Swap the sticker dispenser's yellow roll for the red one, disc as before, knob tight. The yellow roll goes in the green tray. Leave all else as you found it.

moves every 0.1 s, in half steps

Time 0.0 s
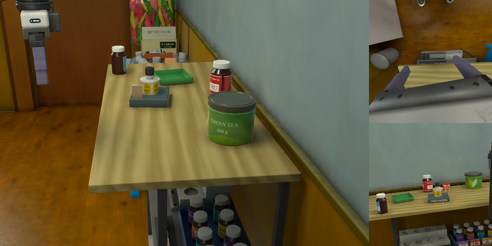C523 R430564451500600499469501595110e375522381

hold
B504500500
B515500500
B529500500
B542500500
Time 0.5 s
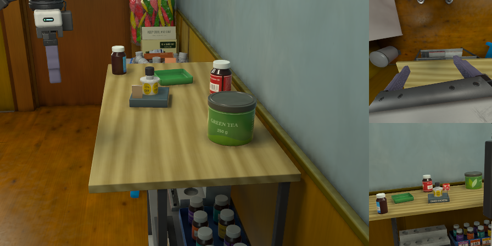C523 R435564453500600499469501595110e381522383

B552500500
B558500500
B560500500
B558500500
B553500500
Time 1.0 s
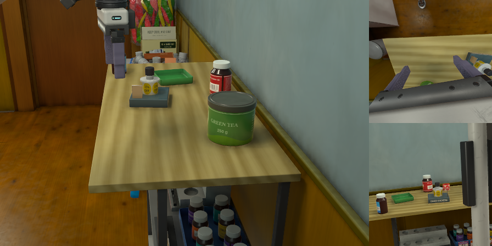C523 R468564463500600499469501595110e410522393

B544500499
B532500499
B519500500
hold
hold
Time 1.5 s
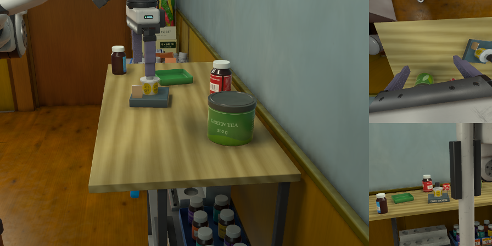C523 R479564467500600499469501595110e425522397

hold
hold
hold
hold
R500500522500510500500
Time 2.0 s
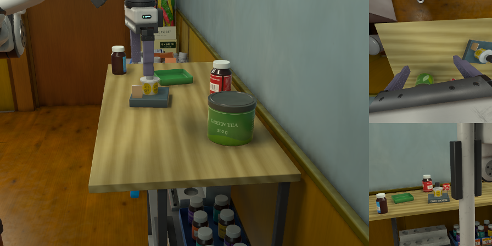C523 R479564467500600499470501595110e425522397

R502498548500520500500
R503498566500532500500
R504498572500542500500
R504498570500548500500e553474538
R503498566502548500500e562504532
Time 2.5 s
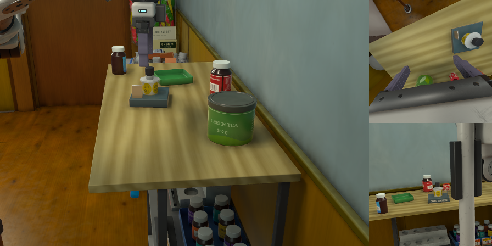C523 R480563485500600499505501600110e436514406

R503498564502548500500e560508532
R503498562502548500500e557502537
R503498562500548500500e555500539
R503498564500548500500e556500545
R504498570502546500500e555498551
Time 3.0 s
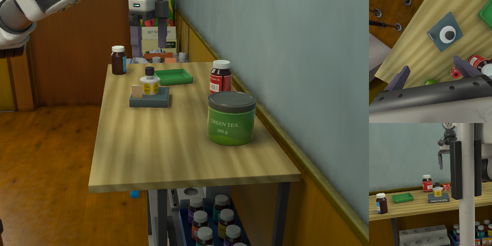C523 R481563503500600499548501587110e453514416

R503498575502544500500e556500555
R503498564500536500500e551506550
R502500548500524500500e537504540
R502500526
R499500508
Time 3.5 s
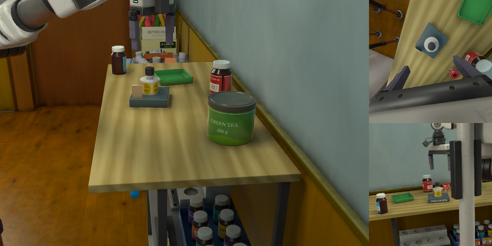C523 R482562516500600500567500574110e464514428

hold
R500500500
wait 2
R497510507500512500460
R494520513500524500460e512512508
R492522514500530500460e518524509
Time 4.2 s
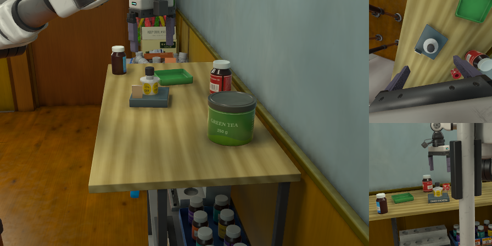C523 R481564517500600500573500568110e465515429

R494522511500532500500e514516508
R494520511500532500460e505500507
R492520514500530500467e501490508
R492520515500528500500
R494520513500524500500
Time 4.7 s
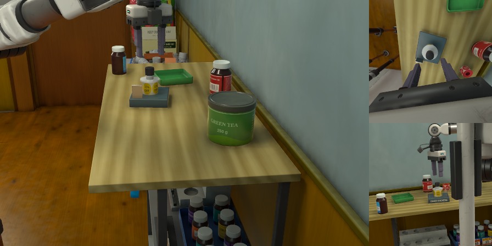C523 R479570521500600500590500544051e467515432

R497512507500514500500
hold
R500500500
hold
hold
R500514500500508500491
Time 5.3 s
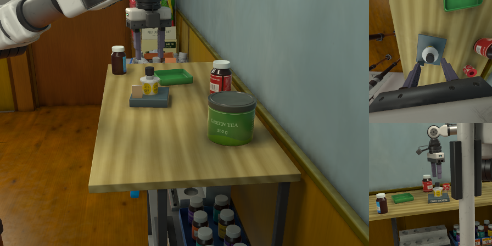C523 R479572521500600500593500538051e467515432

R500530500500518500500
R500534502502524500500
R498532500500524500500
R500530500500522500500
R500526500500516500500
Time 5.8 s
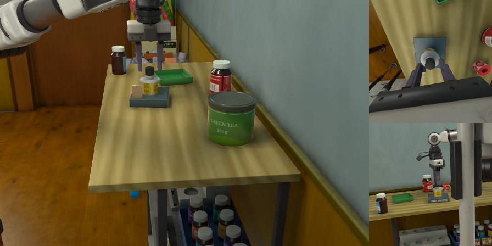C523 R479581522500600500598500518042e468516432

R500514500
R500504500500502500500
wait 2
R500500500500500500460
R500500500500500500460
R500500500500500500460
hold
R500500500500500500460
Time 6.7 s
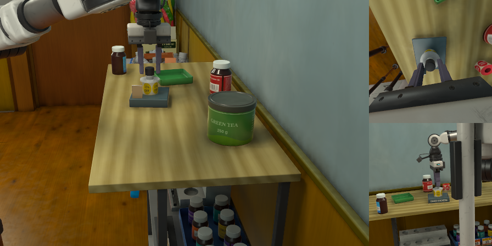C523 R479582522500600500599500516026e468517432

hold
hold
hold
R500500500500476500500
R500500500500434500500e508522497
R500500500500404500500
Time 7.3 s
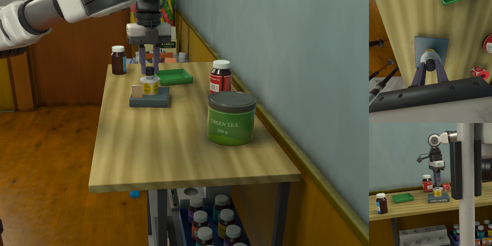C523 R479582522500600500593500537024e469519432

R500500500500394500500e514538498
R500500500500392500500
R500500500500392500500e510534498
R500500500500394500500
R500498500500394500500
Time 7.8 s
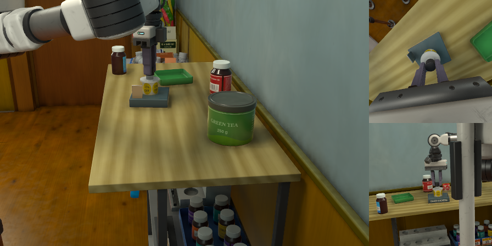C523 R479582522500600500519500598024e472529432

R500498500500394500500e510536500
R500498500502394500500
R500498498502394500500e504526501
R500498498500394500500
R500498498500394500500e500502498
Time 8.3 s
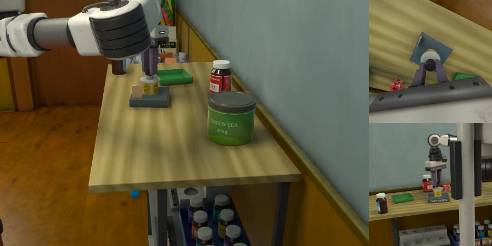C523 R479582522500600500427500569024e475538433

R500498498500394500500e497492496
R500498498500394500500e499504496
R500498498500392500500e500504500
R500498498500392500500e497492496
R500498498500394500500e500500498
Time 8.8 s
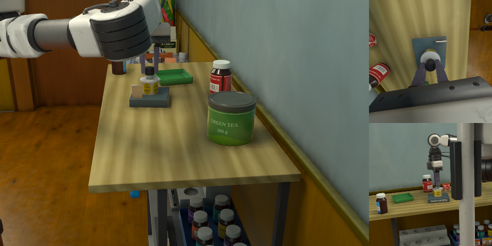C523 R479582522500600500403500475024e475537433

R502496498500394500500e500500498
R502496498500394500500e497492494
R502496498502394500500e498498498
R502496498500394500500e502510500
R502496498500394500500e498492498
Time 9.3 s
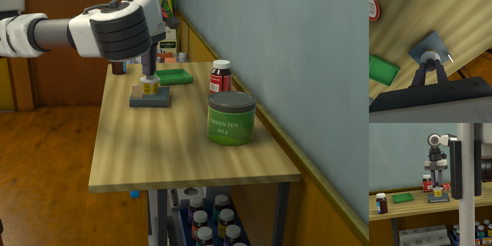C523 R479582522500600500468500405024e475538433

R502496500502394500500e498494498
R502496500502394500500e500504498
R502496500502394500500e498492498
R502496500502394500500e497494496
R502494500502394500500
